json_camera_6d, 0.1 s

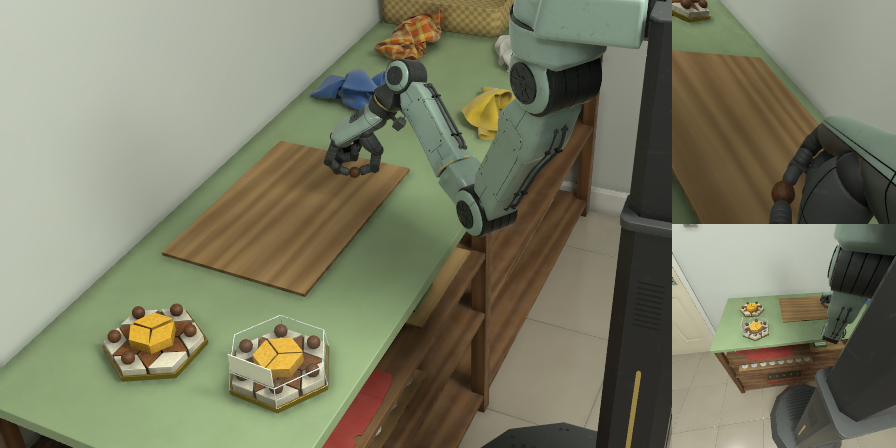R 42 -111 2111, 8 80 59, -99 0 14, 9, tips 23 36 128, 24 75 131, 8 53 80, -13 50 71. Base. Camera 1996, -8 -81 -58
{"arm": {"position": [0.042, -0.111, 2.111], "rotation": [-0.106, 0.594, -0.798, -0.991, 0.005, 0.135], "gripper": 0.009, "thumb": [0.023, 0.036, 0.128], "index": [0.024, 0.075, 0.131], "middle": [0.008, 0.053, 0.080], "ring": [-0.013, 0.050, 0.071]}, "base": [0.000, 0.000, 0.000]}

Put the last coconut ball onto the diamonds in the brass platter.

{"arm": {"position": [0.011, -0.085, 2.077], "rotation": [-0.055, 0.586, -0.808, -0.995, 0.033, 0.091], "gripper": 0.006, "thumb": [0.023, 0.037, 0.128], "index": [0.025, 0.072, 0.130], "middle": [0.008, 0.053, 0.080], "ring": [-0.013, 0.050, 0.071]}, "base": [0.000, 0.000, 0.000]}
